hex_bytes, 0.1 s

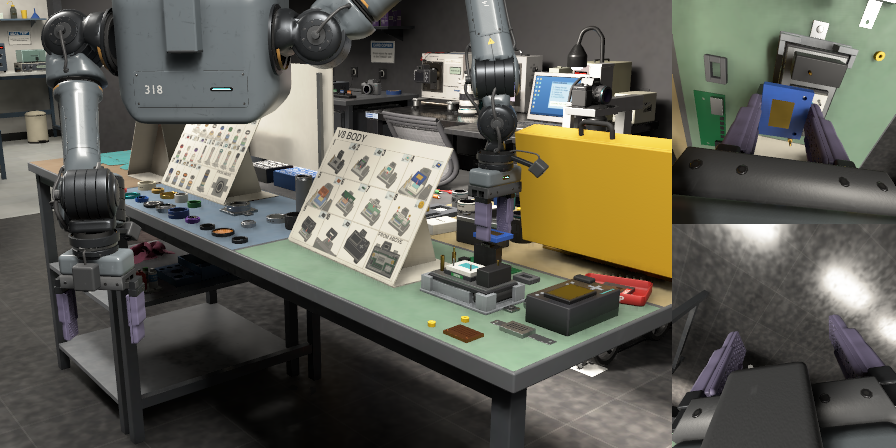R -351 437 1053, 0 100 0, -99 0 15, 94. L 292 387 1392, 1 100 0, -79 0 -61, 47. Base. Camera 1393, 0 26 97, 100 2 0

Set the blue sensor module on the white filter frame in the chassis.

80080080080080080000078D88C8498008008009B8800800800
